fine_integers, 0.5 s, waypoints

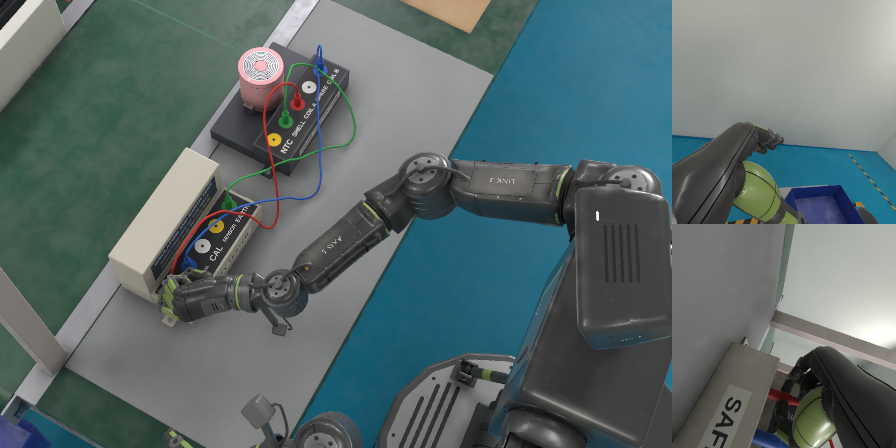R 675 103 75, 87 -32 -37, 36 93 6, 1, tips 17 34 107, 18 57 109, 7 45 62, -10 43 56, -22 42 51. L 453 445 464, 86 5 -51, 1 -100 -8, 96, tips 15 12 123, 21 -106 124, 4 -106 125, -13 -107 122, -28 -104 102. Base. Camera 216 529 1546, 15 -40 -90, -90 -42 3
67514,10318,7466,3982,19114,-1864,118,1736,3445,10661,1839,5658,10862,656,4469,6237,-1044,4284,5584,-2204,4222,5065,45306,44500,46445,-26674,453,-15048,9600,1500,1197,12309,2112,-10564,12424,398,-10618,12530,-1257,-10691,12154,-2816,-10436,10223,0,0,0

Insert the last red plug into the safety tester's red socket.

67581,10293,7435,3993,19110,-1869,1326,1743,2815,10656,1779,6571,10834,655,4434,7019,-1040,4030,6358,-2107,3974,5719,45318,44485,46435,-26661,460,-15054,9600,1499,1195,12310,2112,-10563,12425,398,-10616,12531,-1257,-10692,12153,-2816,-10435,10223,2,9,1
